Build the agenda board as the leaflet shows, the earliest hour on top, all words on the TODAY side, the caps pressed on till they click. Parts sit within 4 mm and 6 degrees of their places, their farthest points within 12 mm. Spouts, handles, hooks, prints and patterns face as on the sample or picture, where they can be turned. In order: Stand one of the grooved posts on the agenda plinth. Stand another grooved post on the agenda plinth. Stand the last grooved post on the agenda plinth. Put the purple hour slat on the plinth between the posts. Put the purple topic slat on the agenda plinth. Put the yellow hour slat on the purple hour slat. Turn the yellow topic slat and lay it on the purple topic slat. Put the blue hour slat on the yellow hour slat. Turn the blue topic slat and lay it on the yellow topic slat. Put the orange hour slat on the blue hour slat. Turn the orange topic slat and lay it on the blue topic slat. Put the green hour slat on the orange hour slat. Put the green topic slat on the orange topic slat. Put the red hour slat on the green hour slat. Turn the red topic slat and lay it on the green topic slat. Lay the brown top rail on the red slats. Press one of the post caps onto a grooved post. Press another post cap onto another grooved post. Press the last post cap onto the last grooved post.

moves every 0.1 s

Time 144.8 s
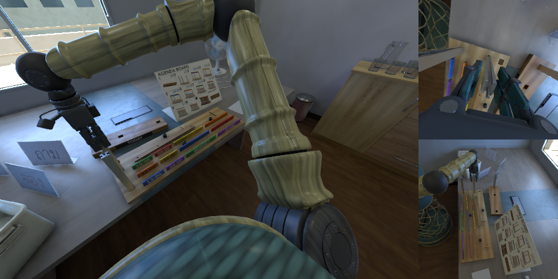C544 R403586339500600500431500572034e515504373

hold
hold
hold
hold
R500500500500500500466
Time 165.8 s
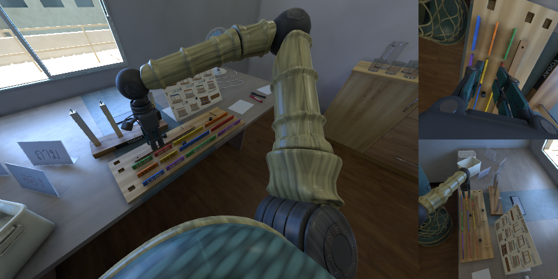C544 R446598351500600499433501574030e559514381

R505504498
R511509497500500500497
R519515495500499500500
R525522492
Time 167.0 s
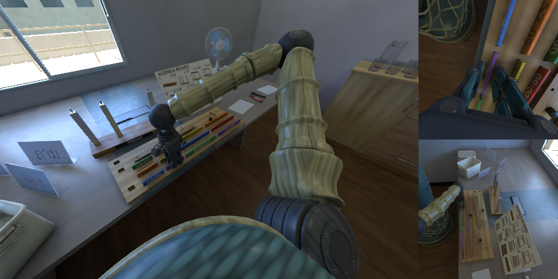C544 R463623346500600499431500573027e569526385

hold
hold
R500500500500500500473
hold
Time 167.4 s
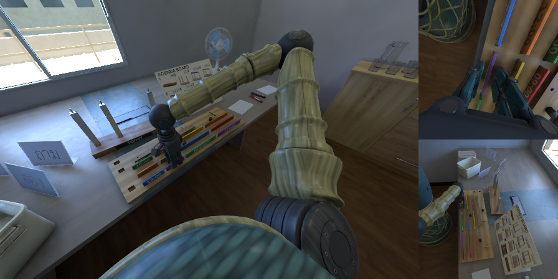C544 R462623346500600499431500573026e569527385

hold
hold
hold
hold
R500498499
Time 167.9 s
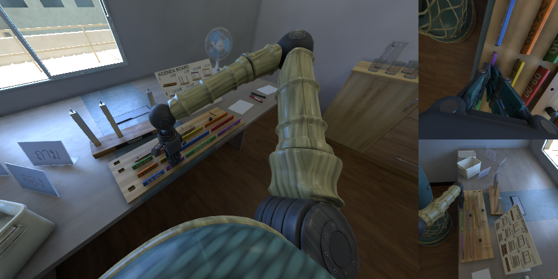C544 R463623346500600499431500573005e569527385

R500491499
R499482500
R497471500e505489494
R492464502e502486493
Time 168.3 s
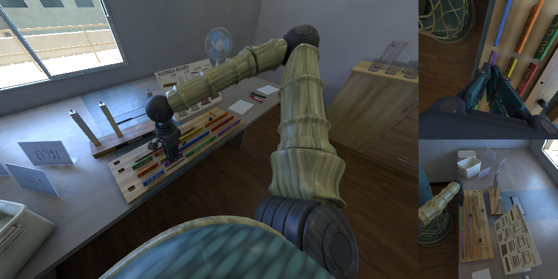C544 R462614346500600500431500573005e571523383

R479463506e489484495
R467465509500501499500e475482497
R459470511500502500500e467482498
R457473512500502500500e465484498
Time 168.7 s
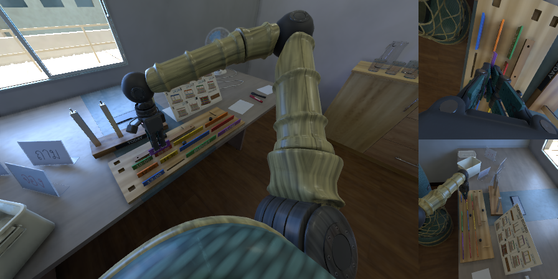C544 R447599351500600499433501574005e562516382

R457475512e464486497
R456475512501501501500e464488497
R456474512501502501500e465489496
R457475512e465490495
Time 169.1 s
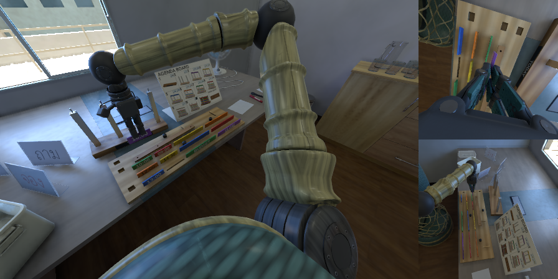C544 R428588356500600499434501575005e546510380

R457475512500502500500e464491494
R457475512e464491494
R457475512501501501500e464492493
R457475512501502501500e464493491
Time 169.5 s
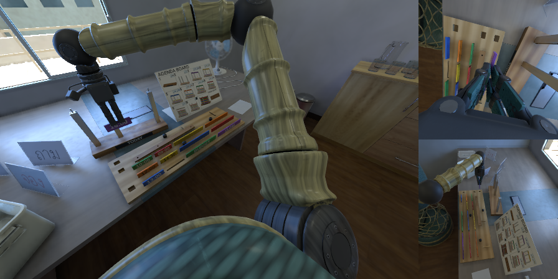C544 R409577362501600499436501577005e529506377

R457475512e463495490
R457475513e461496489
R457475513501502500500e461497488
R457476514
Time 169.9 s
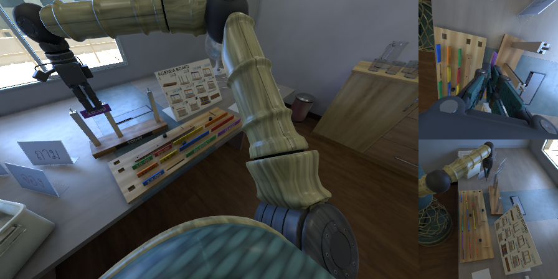C544 R390565367501600499438501578005e512504372

R458479518500501501500
R460484523500501501500
R466491529e465511492
R474499528e472514496
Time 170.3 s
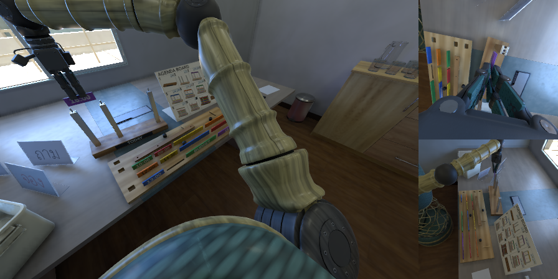C544 R373559378501600498439502579005e494507367

R485507519e484510499
R494510509e494506501
R499507503e500503502
hold
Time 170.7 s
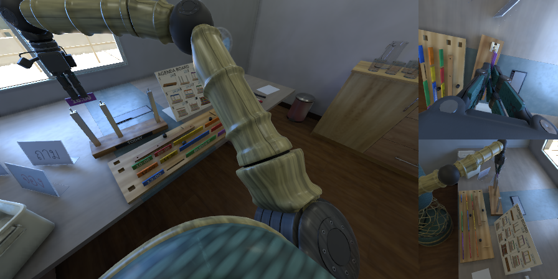C544 R370563382500600499439501579005e489510367

hold
hold
R500505500
R500510500
R500512500
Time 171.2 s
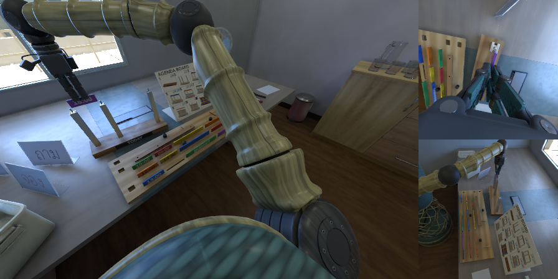C544 R370565382500600499439501579005e490511368

R501512500
R501511500
R500509500
R500505500
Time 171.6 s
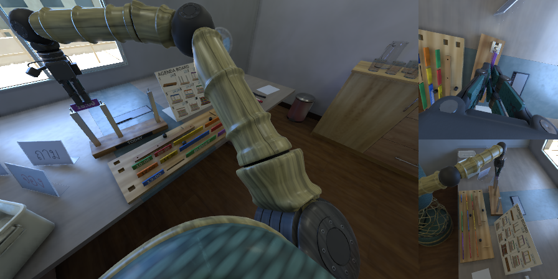C544 R371569382500600499439501579005e490512369

hold
hold
hold
R499507499
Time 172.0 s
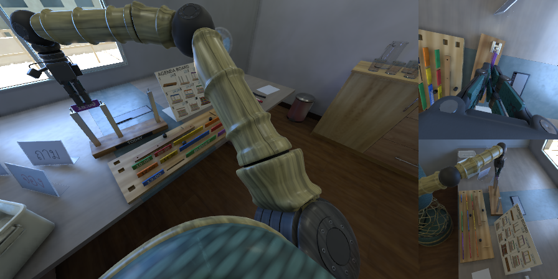C544 R370570382500600499439501579005e490512369

R499514499501500501500e501506505
R500519499504500503500e507505507
R501520499507500505500
R501522498513500510500
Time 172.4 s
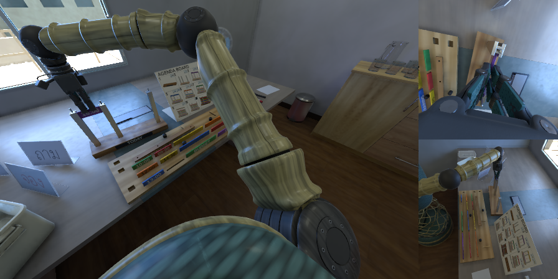C544 R371578381496600505439494579005e492514371

R501524498518500514500e525486503
R503524498518500514500e523487501
R502525498516500512500e515489499
R500529498509500507500
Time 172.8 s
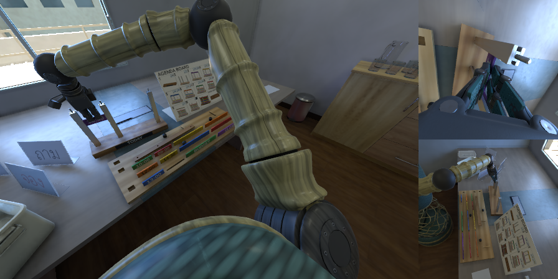C544 R371589381476592531444461573007e501508371

R500532499
R500534501e495512505
R500531501e494513505
R499528500501500500500e494511504
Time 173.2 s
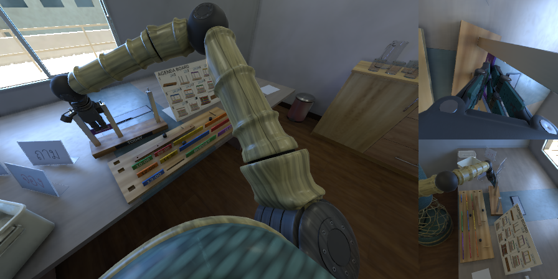C544 R371602380475592531444460573007e500512373

R499526500e494510504
R500525500e495510504
R500524500
R500519500
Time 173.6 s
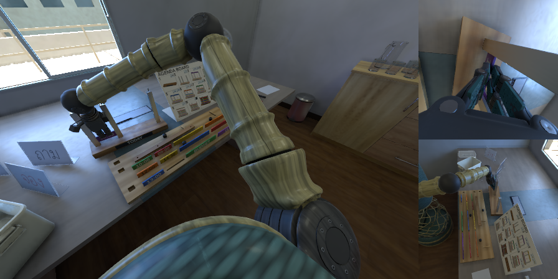C544 R371614380475591532444460572007e497516374

R500512500
R500505500
R500502500
hold
hold
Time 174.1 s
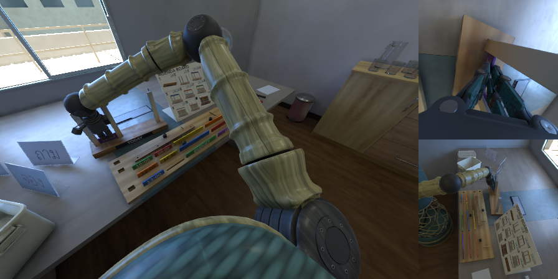C544 R371617380475591532444460572007e496517375

R500500500500500500517
hold
hold
hold
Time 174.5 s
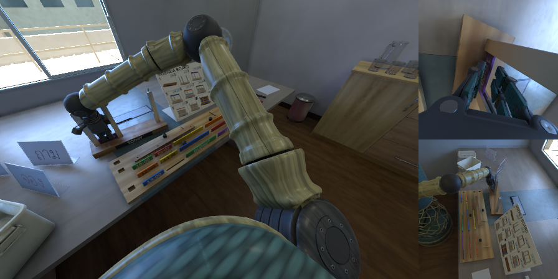C544 R371617380475592532444460572024e496517375

R500498500
R500492500
R501486498
R506480491e509491499
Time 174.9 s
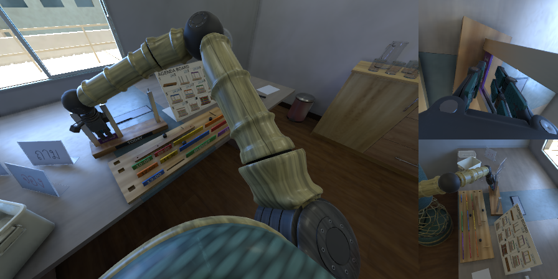C544 R372613380475592532444460572024e497516374

R512478483
R521484473
R529493465e520482496
R538498469499500499500e527486500
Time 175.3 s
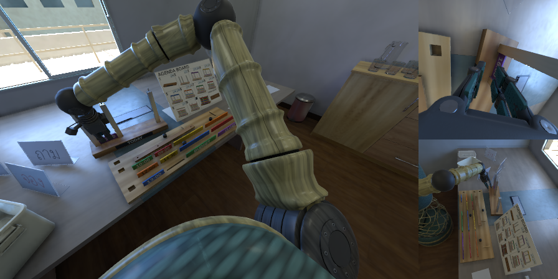C544 R380607369475591532444459572024e504508373

R546500480498499498504e534489504
R550501495497499497500e542494508
R551502507497499497500e547501511
R551503515496499497500e549505512
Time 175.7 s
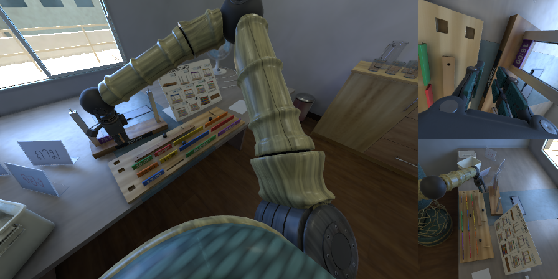C544 R401607366477593529442463572028e522505375

R551503518496499496500e550506511
R551503518496500496500e550508509
R550503517497499496500e551510507
R550503518497499496500e552511505
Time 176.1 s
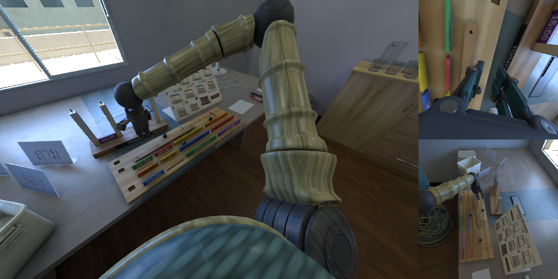C544 R426608374481595524439470573028e544509379

R550503518496499496500e552512503
R550503518496499497500e553514501
R550503518497500497500e552514499
R551503517497499496500e551516497
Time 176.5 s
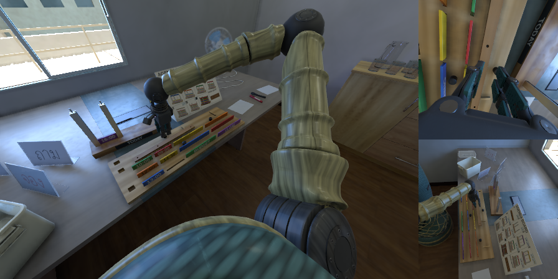C544 R445610381484597519437475574028e568515380

R550503518497499496500e550518495
R550502518497499496500e550520493
R551503518497499496500e549521491
R551503518497500496500e548523489
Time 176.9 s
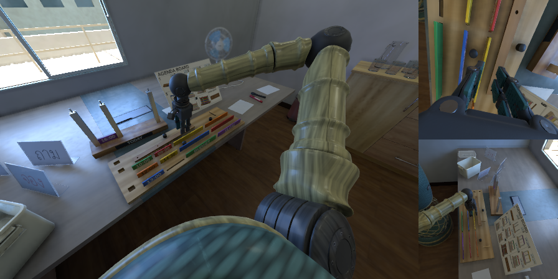C544 R467611388488598514435482574028e590524377

R551502517497500496500
R550502517497499497500
R550502518496499497500
R550503518496499496500e541530485
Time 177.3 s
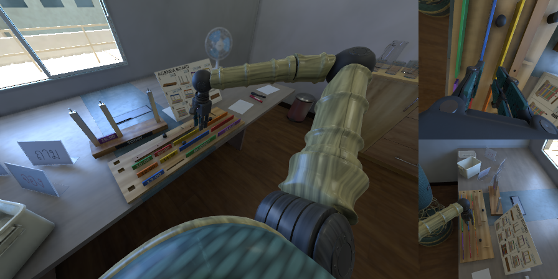C544 R489611396492599509433488574028e611535370

R550503518497499496500e537534485
R550503518497499496500
R551502517497499496500
R550504517497499496500
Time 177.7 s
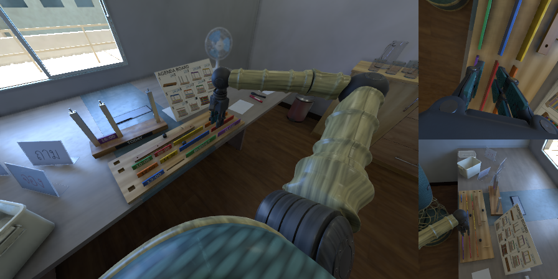C544 R514613404497600503432495573028e627550363

R548508517497499496500
R538518514
R526525509499500498500
R513524504499500498500
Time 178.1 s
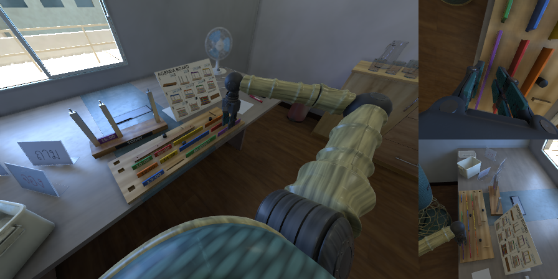C544 R529621409499600500431500572028e636564356

R503518502
R499509500
hold
hold
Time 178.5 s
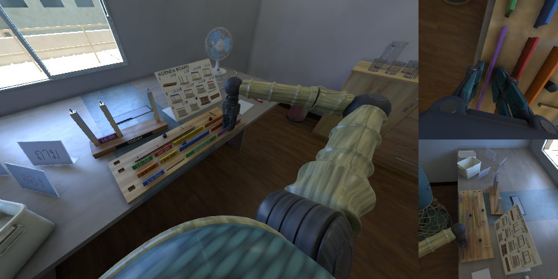C544 R529625410500600500431500572028e637565357

hold
R500499500500500500472
R500499500
hold
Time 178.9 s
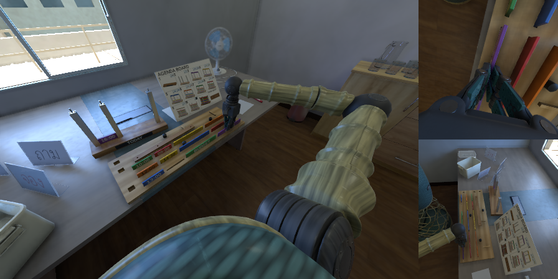C544 R529625410500600500431500572005e637565357

hold
R499499500
R499492500
R499483499
R496470498
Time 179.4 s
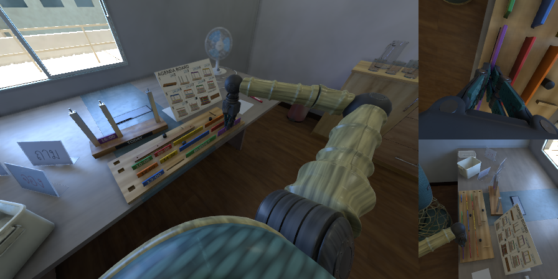C544 R529621410500600500431500572005e636564357

R491462497
R476461494
R462467490500501500500e473459517
R453472488e467455519
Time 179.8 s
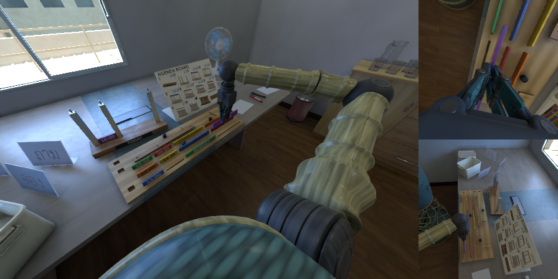C544 R521608408500600500431500572005e629552361

R450477486500502500500e464456518
R450477486e461457516
R451478487e460460514
R450478487500501501500e458462513
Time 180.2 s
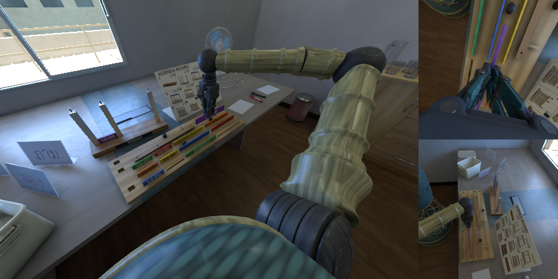C544 R498596402501600500433501574005e613532368

R450479486500502501500e457465511
R450478486e456467509
R450478487500501501500e455470508
R450478487500502500500e453472507
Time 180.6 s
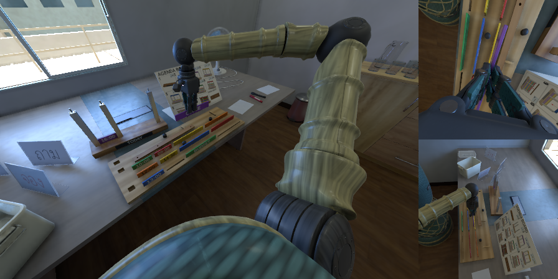C544 R476587396501600500434500575005e593517372

R450478487
R450478487500501501500
R451478487500501501500
R451478487500501501500e455480500
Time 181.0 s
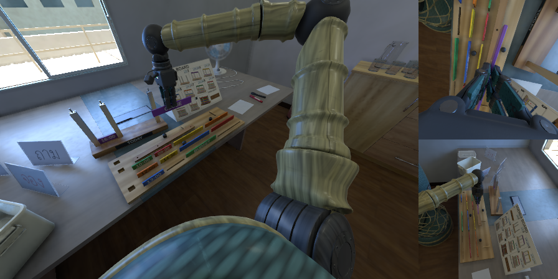C544 R454577390501600500436501577005e572505373

R450478487500501501500e454483499
R451479487500502500500e454484497
R452478487e454485495
R454479487500501501500e457486494
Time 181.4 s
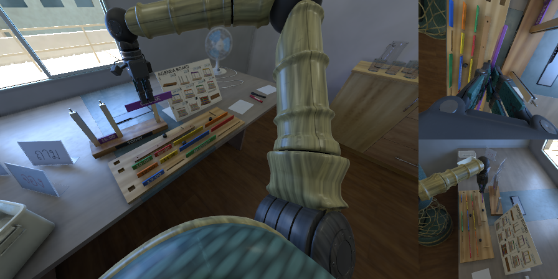C544 R436569386501600500437501578005e551498372

R458482489500501501500e461489493
R469487492e471493494
R481491495e482496496
R491495497e492498499
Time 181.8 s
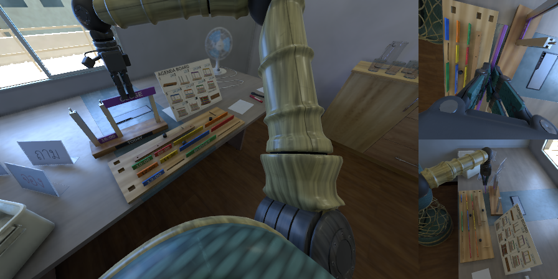C544 R419561381501600500438501579005e538494369

hold
hold
R501500500500501500500
R500499500
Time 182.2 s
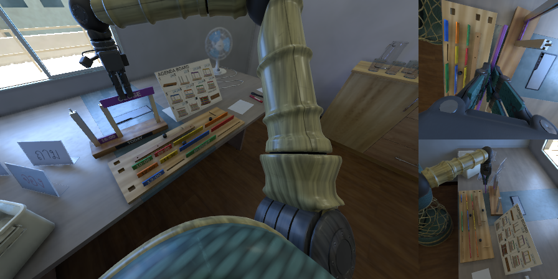C544 R418561381500600500439501579005e537494369

hold
hold
R498501505
R496501513
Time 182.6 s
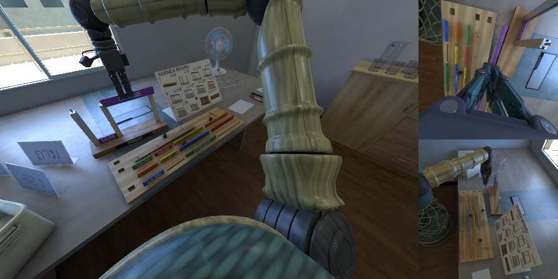C544 R418561382500600500439500579005e537494370

R491503524
R488505533
R487506537501500500500e483513508
R488504536e484513508
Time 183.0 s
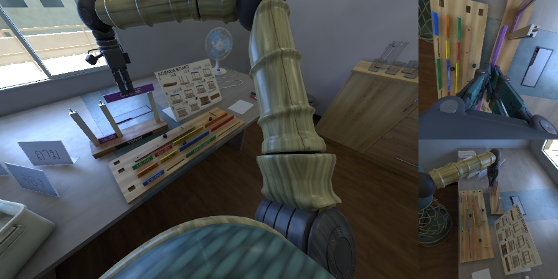C544 R413563395501600499439501579005e531498372

R491503527e487509505
R493502516
R497500507
hold
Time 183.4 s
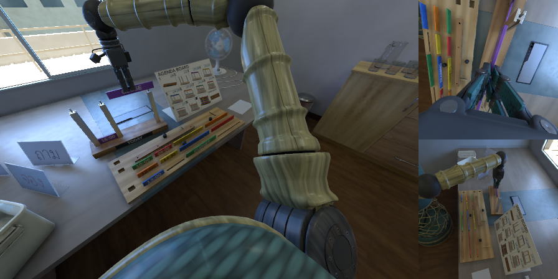C544 R410564403500600500439500579005e526501373

hold
hold
R494499500
R488499501
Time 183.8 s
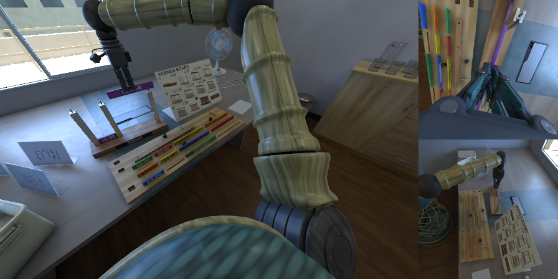C544 R409564404500600500439500579005e525501373

R480499502
R475500502
R480506502
R489512501
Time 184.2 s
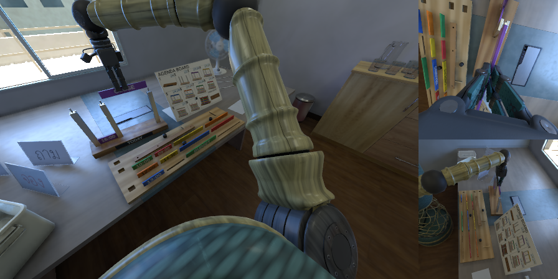C544 R401565405501600500439501579005e516503372

R497513500501501501500
R500511499e502506504
R500510499500500500500
R500509500
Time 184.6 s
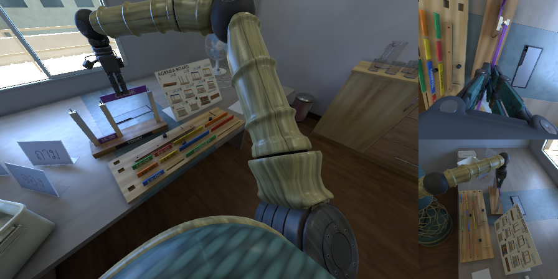C544 R400570405500600501440499580005e516505374

hold
R500500500
hold
R500500500
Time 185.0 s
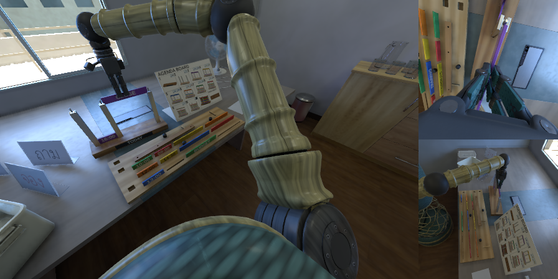C544 R400572405500600500439500579005e516505374

R500501499
R500507499
R500516499
R500529500500499500500
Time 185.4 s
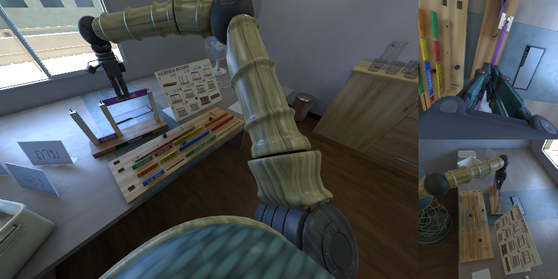C544 R400575405500600501439500580005e516506374

R500539500e500515510
R500545499e500518511
R500547500e499518510
R500542499
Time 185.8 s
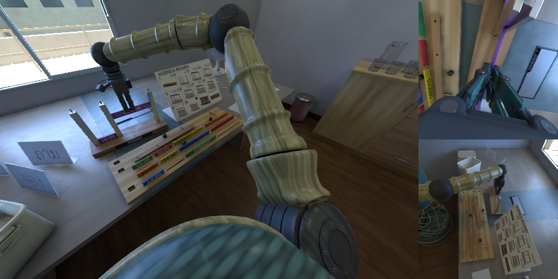C544 R400595405500600500439500579005e515513379

R500535499
R500530499
R500527500
R500526500e498513506
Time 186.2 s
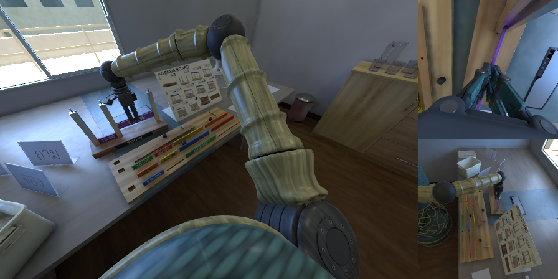C544 R400608405500600500439500579005e513518381

R500525499
R500520500
R500513499
R500505499
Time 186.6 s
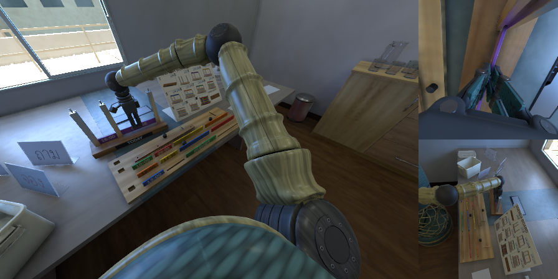C544 R400618404500600500439500579005e512522382

R500501500
hold
hold
R500499500500500500518
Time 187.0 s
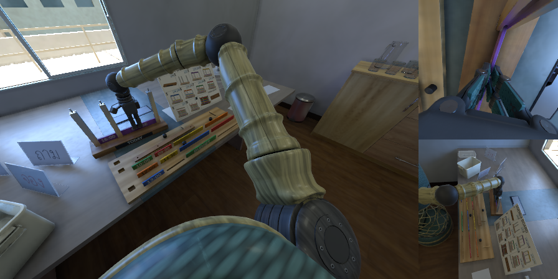C544 R400619404500600500439500579005e512523383

hold
hold
hold
R500499499
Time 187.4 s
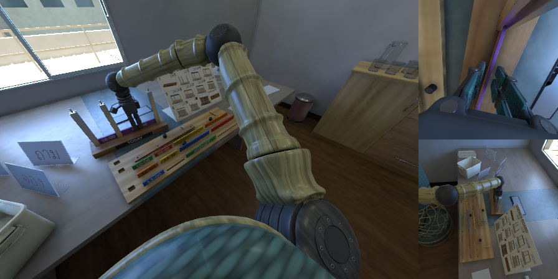C544 R400619404500600500439500579024e512523383

R500492499
R501485498
R507479491
R515479481e520485497
